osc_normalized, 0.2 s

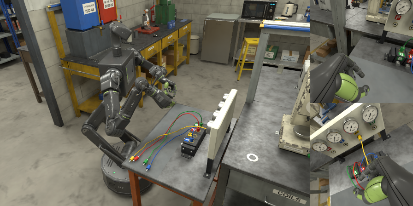R 441 -300 284, 39 77 -51, 64 -62 -44, 10, tips 15 29 125, 15 65 125, 7 43 74, -10 40 66, -21 39 59. L 394 -15 143, 18 -63 -75, -96 -30 2, 10, tips 15 -28 124, 16 -64 125, 6 -44 75, -10 -40 66, -22 -39 60. Base. Camera 570 -1361 947, -18 82 -54, 98 20 -3

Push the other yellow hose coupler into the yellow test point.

[0.000, 0.009, 0.002, 0.000, 0.000, 0.000, 0.81, 0.000, 0.000, 0.000, 0.000, 0.000, 0.000, 0.000, 0.000, 0.000, 0.000, 0.000, 0.000, 0.000, 0.000, 0.000, 0.000, 0.008, 0.000, 0.000, 0.000, 0.000, 0.78, 0.000, 0.000, 0.000, 0.000, 0.000, 0.000, 0.000, 0.000, 0.000, 0.000, 0.000, 0.000, 0.000, 0.000, 0.000, -0.001, -0.019, -0.012]
